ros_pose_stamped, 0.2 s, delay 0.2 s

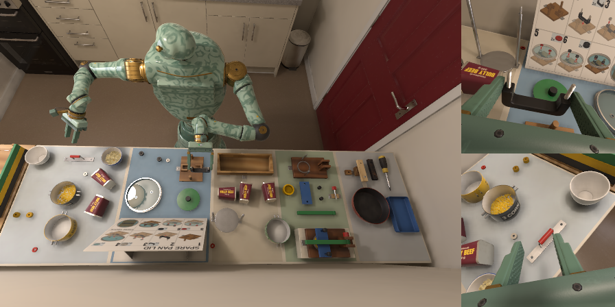R 382 -544 171, 56 -43 -71, -61 -79 0, 43. L 517 82 158, 91 -1 -41, -1 -100 0, 93. Base. Camera 894 174 1139, -42 5 -91, 0 100 5
right_pose: {position: {x: 0.3817, y: -0.5444, z: 0.1714}, orientation: {x: 0.876, y: -0.297, z: 0.360, w: 0.121}}
right_gripper: {position: 0.0430}
left_pose: {position: {x: 0.5172, y: 0.0820, z: 0.1580}, orientation: {x: 0.840, y: -0.004, z: 0.543, w: 0.001}}
left_gripper: {position: 0.0930}
base: {forward: 0.0000, left: 0.0000, turn_left: 0.000}

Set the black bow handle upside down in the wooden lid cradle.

right_pose: {position: {x: 0.3798, y: -0.5469, z: 0.1708}, orientation: {x: 0.876, y: -0.297, z: 0.361, w: 0.120}}
left_pose: {position: {x: 0.5154, y: 0.0797, z: 0.1593}, orientation: {x: 0.839, y: -0.005, z: 0.544, w: 0.000}}
left_gripper: {position: 0.0851}
base: {forward: -0.0364, left: -0.0444, turn_left: 0.000}
